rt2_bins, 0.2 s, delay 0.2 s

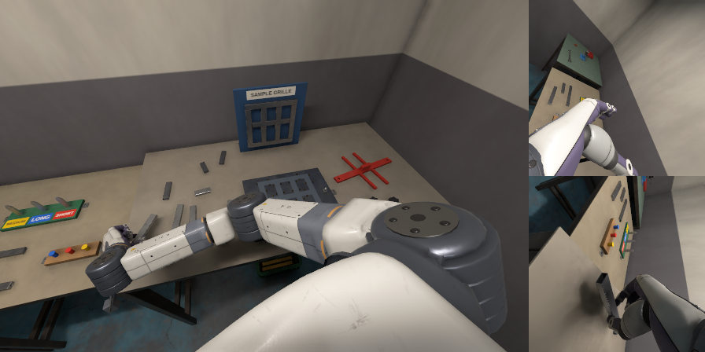R 578 111 42, 48 -53 -70, 74 67 0, 8, tips 15 31 124, 15 63 125, 7 44 69, -10 40 61, -21 40 55. L 573 183 462, 85 -51 -10, -49 -85 20, 96, tips 15 12 123, 21 -106 124, 4 -106 125, -13 -107 122, -28 -104 102. Base. Head -37 48. Camera 114 -47 643, 54 -40 -74, -60 -80 0

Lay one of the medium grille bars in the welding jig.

0 116 94 135 127 129 134 255 128 130 127 128 126 127 128 128 127 128 128 127 128 128 127 128 128 128 128 128 128 0 128 128 128 128 128 128 128 128 128 128 128 128 128 128 128 128 128 128 128 128
